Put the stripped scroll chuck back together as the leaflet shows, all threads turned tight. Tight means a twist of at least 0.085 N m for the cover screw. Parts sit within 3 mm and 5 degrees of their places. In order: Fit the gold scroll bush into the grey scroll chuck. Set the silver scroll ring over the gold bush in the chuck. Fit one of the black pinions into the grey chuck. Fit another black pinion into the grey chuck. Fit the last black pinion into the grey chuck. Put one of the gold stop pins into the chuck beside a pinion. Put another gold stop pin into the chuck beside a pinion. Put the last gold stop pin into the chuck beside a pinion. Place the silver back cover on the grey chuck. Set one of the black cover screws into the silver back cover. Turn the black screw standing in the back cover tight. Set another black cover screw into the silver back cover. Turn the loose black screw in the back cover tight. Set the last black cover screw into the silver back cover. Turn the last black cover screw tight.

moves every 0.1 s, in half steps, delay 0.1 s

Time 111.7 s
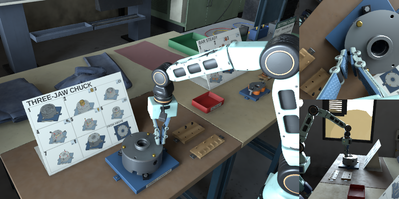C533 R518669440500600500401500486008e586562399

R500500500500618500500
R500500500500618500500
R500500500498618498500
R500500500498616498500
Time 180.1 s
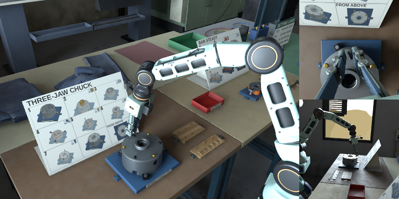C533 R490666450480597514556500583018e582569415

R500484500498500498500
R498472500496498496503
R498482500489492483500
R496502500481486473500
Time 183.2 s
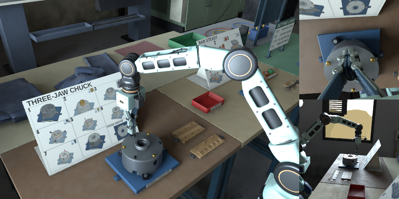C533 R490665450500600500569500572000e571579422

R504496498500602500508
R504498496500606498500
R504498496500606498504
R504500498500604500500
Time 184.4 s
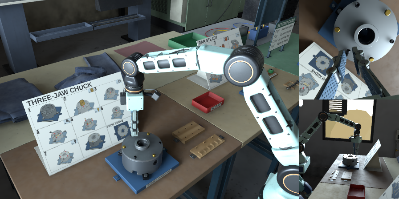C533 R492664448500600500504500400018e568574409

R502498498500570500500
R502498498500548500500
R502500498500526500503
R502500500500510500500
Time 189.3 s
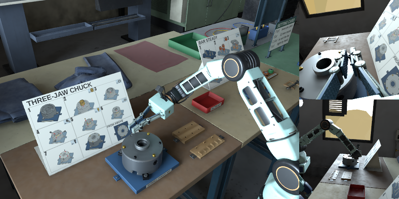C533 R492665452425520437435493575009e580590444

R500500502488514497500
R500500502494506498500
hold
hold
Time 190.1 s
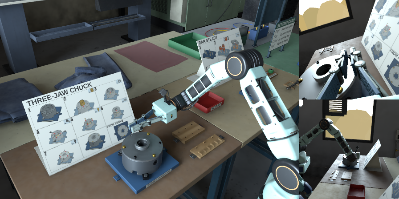C533 R492666453419516443442501582009e581589444

R500508494
R500508496
R500508500
R500508500
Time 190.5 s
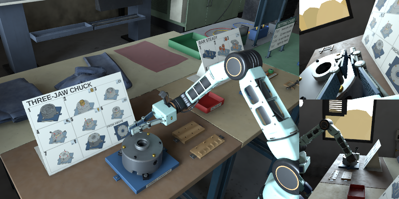C533 R492668452419516443442501582009e581590445

R500508500
R500506500
hold
hold
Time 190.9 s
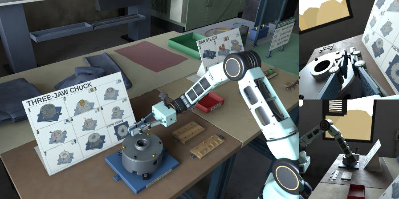C533 R492669452419516443442501582009e581591445

R500504500
R500506500
R500508500
R500506500
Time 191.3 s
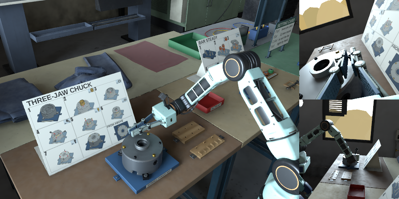C533 R492670452419516443442501582009e580592446

hold
hold
hold
hold
R500500498500500500510
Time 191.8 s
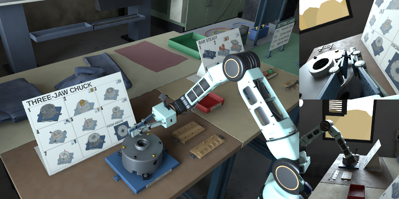C533 R492671452419516443442501582009e580592446

R500500498500500500509
hold
hold
R500500502
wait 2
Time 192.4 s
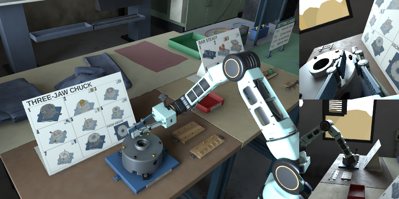C533 R492671452419516443442501582018e580592446

hold
R500480500
R500460500506498500500
R500460498534490500500
R498474498564482497503
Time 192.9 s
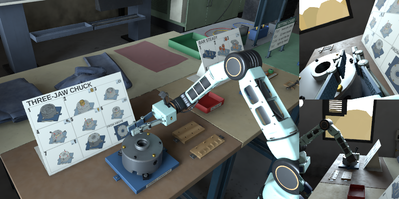C533 R492666452420517443442499581018e581589444

R496480498584474496500
R498484498592466499500
R498490498590456501500
R496494498586448503500
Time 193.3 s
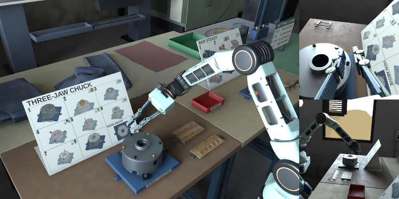C533 R492662451430549448429459557021e582577430

R494498498580440502500
R496498498576436500500
R496500496570430498500
R496500496566424495500
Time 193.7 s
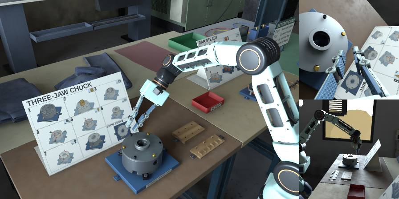C533 R491661451450577461419442490021e581571420

R494502496561420491500
R494502496555418489500
R494504496547412486500
R496504496539410482500e453524485
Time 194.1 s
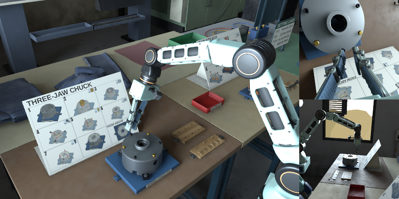C533 R489661450476595479450470419021e573573414

R496504498537408478500
R496506498535408480500
R498506498525404489500
R500504500512402497500
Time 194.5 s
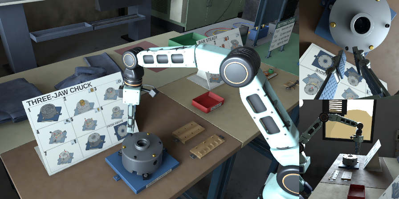C533 R488662450499600497514497401021e566577411

R502502502504402500500
R500504500500398502500
R500504500500398502500
R500504500500398500500
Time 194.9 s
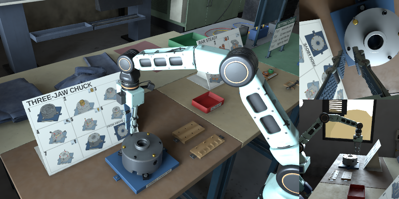C533 R489662450500600500578500437021e567577414

R500504500500400500500
R500504502500398502500
R502504502500400502500
R502502500500402502500
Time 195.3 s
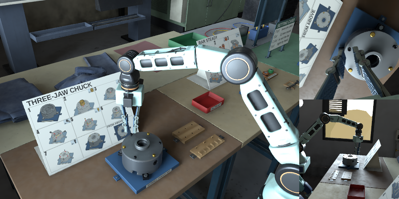C533 R489663450500600500600500498021e568578417

R500502500500414500500
R500502500500430500500
R500502500500454500500
R502502500500472502500
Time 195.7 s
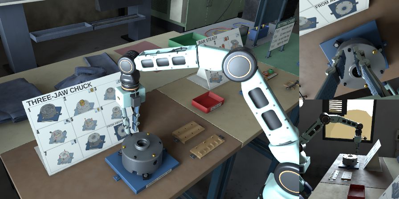C533 R489664450500600500581500558021e570578421

R500502500500486502500
R500500500500496500500
hold
hold
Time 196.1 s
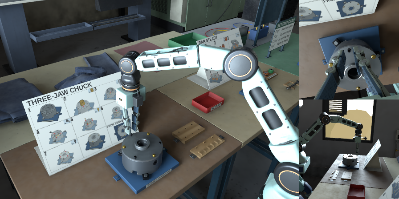C533 R489664450500600500572500569021e571578422

R500508500
R500518500
R500522500
R500518500
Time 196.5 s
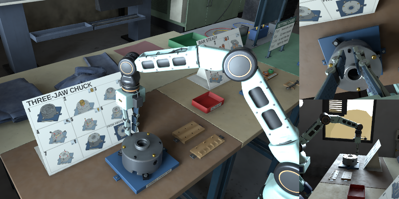C533 R489666450500600500573500569021e570579422

R500510500
hold
hold
R500500500500500500479
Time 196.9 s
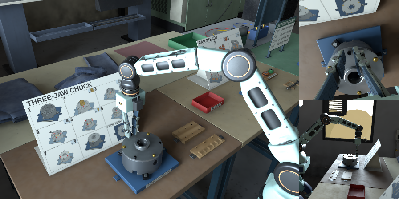C533 R489668450500600500573500569021e570579422

hold
hold
hold
hold
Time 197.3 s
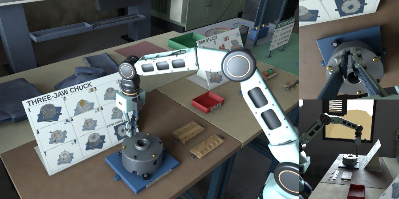C533 R489668450500600500573500569008e570579422

hold
hold
R498502500
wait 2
R500502500500548500500
R500502500500596500500
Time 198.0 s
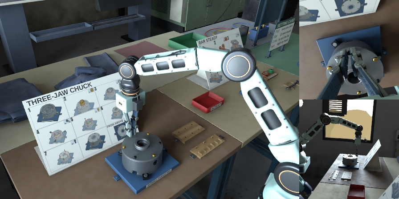C533 R489668450500600500575500566008e570579421

R500502500500612500500
R500502500500612498500
R500502500500614498500
R500502500500614498500
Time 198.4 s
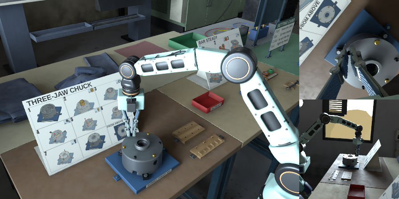C533 R489668450500600500600500499008e568578418

R500502500500614498500
R500502500500614498500
R500502500500614498500
R500502500500614500500e485498473
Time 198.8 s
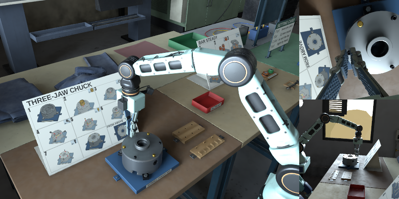C533 R489668450500600500565500424008e566578413

R500502500500614500500
R500502500500614498500
R500502500498612498500
R500502500498612498500
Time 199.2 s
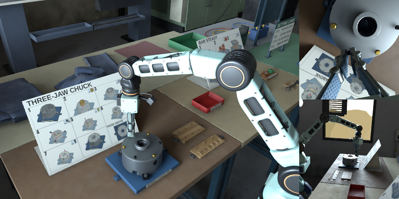C533 R489668450500600500485500401008e563577408

R500502500500614500500
R500502500500614498500
R500504498500614498500
R500504498500614498500
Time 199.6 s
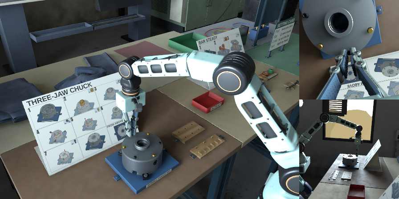C533 R489668450500600500411500455008e560578403

R500504498500614500500
R500504500500612500500
R500504500500614498500
R500504500500612498500
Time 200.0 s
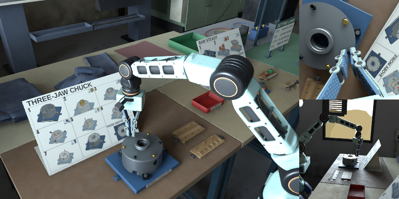C533 R489668450500600500407500538008e558579399

R500504500500614498500
R500504500500614500500
R500504500500614500500e481512475
R500504500500614498500
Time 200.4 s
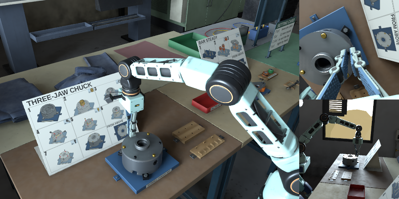C533 R489668450499600500467500595008e555581394

R498504500500614498500
R500504500500606498500
R500504500500566500500
R500504500500524500500
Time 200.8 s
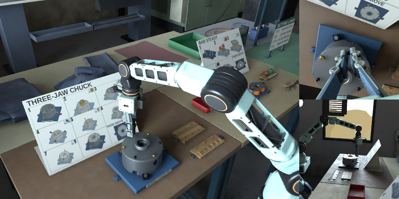C533 R489668450500600500539500592008e552583391

hold
hold
R500502500
R500500500500498498510
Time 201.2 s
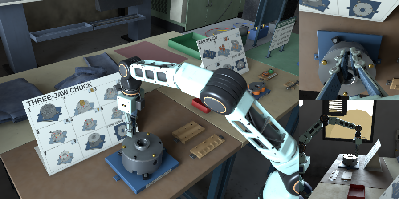C533 R489668450500600500549500587008e552583390

hold
hold
hold
R500500500500492502500
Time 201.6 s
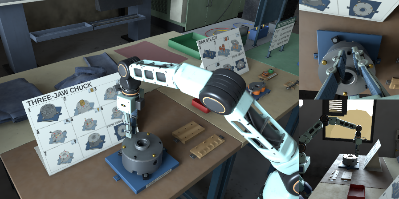C533 R489668450500600500548500588018e552584390

R500500500500452502500
R500500500500408500500
R500500502500386500500
R500500502500382500500
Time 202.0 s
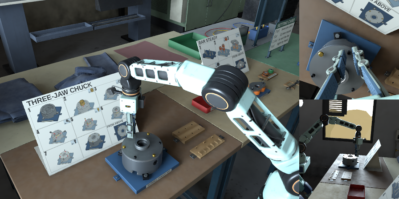C533 R489668450500600500504500600018e553582392

R500500500500384502500
R500500500500384502500
R500498500500384502500
R500500500500384500500
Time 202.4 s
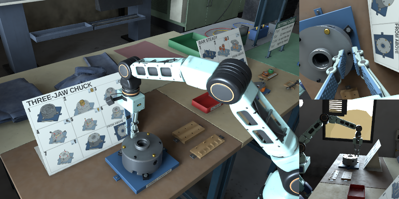C533 R489668450500600500426500568018e557580397

R500500500500382500500
R500500500500384502500
R500500500500384502500e509494515
R500500500500384500500
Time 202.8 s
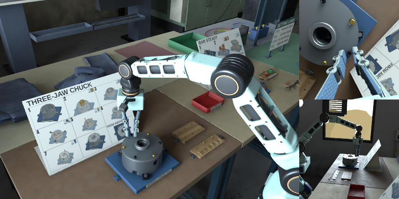C533 R489668450500600500403500476018e560578402

R500500500500384500500
R500500500500384502500
R500500500500384502500
R500500500500384500500
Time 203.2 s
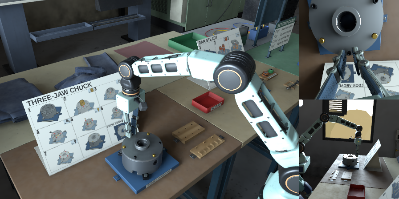C533 R489668450500600500455500410018e562577407

R500500500500382500500
R500500500500384502500
R500500500500384502500
R500500500502384502500
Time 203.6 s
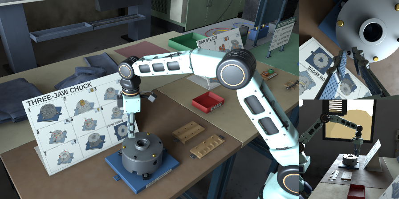C533 R489668450500600500531500405018e564577411

R500500500502384500500
R500500500500384500500
R500500500500384500500
R500500500500392502482
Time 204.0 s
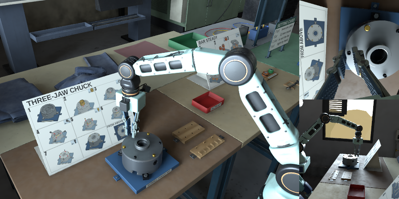C533 R489668450500600500592500461018e567578415

R500500500500430502500
hold
hold
hold
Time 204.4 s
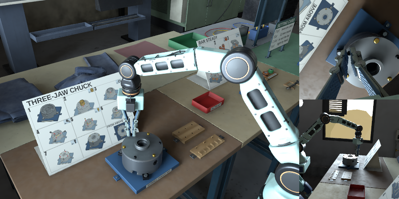C533 R489668451500600500600500502008e568578418

hold
R500500498500508498500
R500500498500548498500
R500500498500592500500
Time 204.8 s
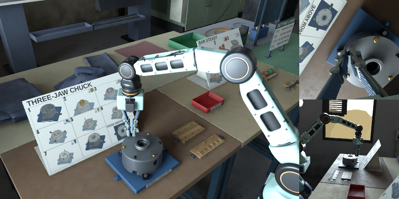C533 R489668451500600500599500487008e568578417

R500500498500612500500
R500500500498614498500
R500500500498616498500
R500500498500618500500
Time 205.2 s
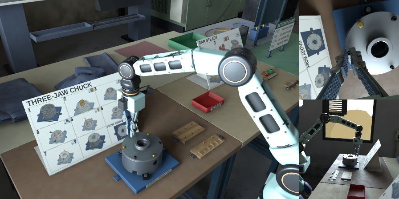C533 R489668450500600500564500424008e566577414

R500500498500616500500e485500471
R500500500500618498500
R500500500500616498500
R500500500500618498500
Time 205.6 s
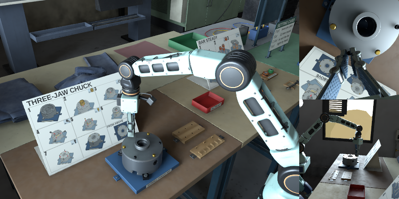C533 R489668450500600500472500404008e563578407

R500500500500618500500
R500500500500618500500
R500500500500616500500
R500500500500616498500
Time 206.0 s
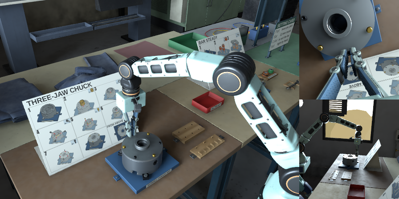C533 R489668450500600500408500460008e561578403

R500500500500616498500
R500500500500616498500
R500502500500616500500
R500500500500616500500
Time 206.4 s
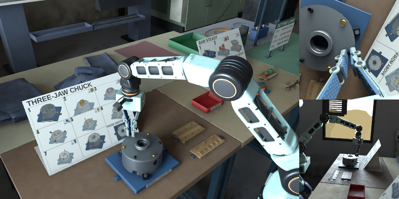C533 R489668450500600500410500544008e558579399

R500500500500618500500
R500500500500618498500
R500500500500616498500
R500500500500614498500
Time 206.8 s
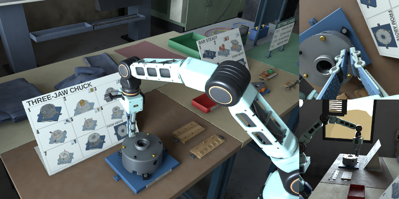C533 R489668450500600500477500597008e555581395

R500500500500616500500e481514473
R500500500500610500500
R500500500500568498500
hold
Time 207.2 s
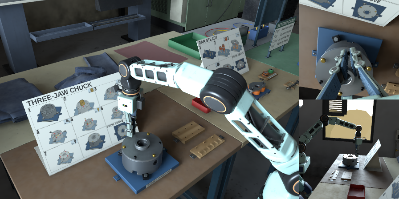C533 R489668450500600500547500588008e551584390

hold
hold
R500500500500500500510
hold
hold
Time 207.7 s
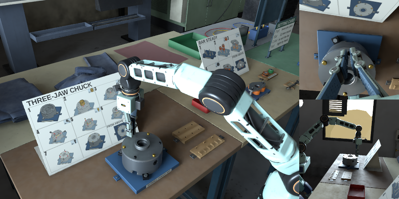C533 R489668450500600500548500588011e551584390

hold
R500500500500474500500
R500500500500428500500
R500500500500394502500
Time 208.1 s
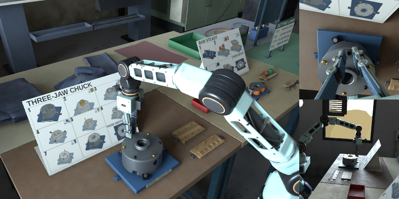C533 R489668450500600500535500594018e552583392

R502500500500384502500
R500500500500384502500
R500500500500384500500
R500500500500384500500
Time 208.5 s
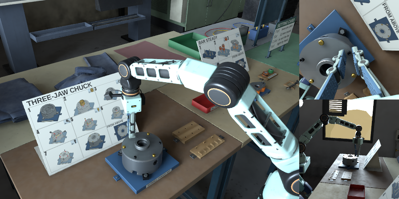C533 R489668450500600500452500588018e556581396

R500500500500384502500
R500500500500384502500
R500500500500384502500
R500500500500384502500
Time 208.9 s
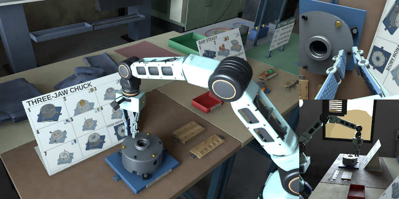C533 R489669450500600500402500519018e559579401

R500500500500384500500
R500500500500384500500
R500500500500384500500
R500500500500384502500
